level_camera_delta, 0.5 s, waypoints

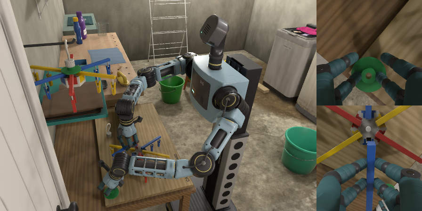R -132 786 862, 0 100 1, 72 1 -69, 5, tips 18 -8 131, 19 13 131, -19 12 131, -19 -10 131. L -207 892 704, -34 91 23, 57 0 82, 33, tips 19 25 131, 19 -24 131, -19 -20 133, -19 18 133. Base. Camera 1750, 1 54 84, 100 -1 0

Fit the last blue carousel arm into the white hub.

R500549500499500500495t500519490i500468482m500470482r500528483 L500500500t500500500i500500500m500508498r500492497 B500500500
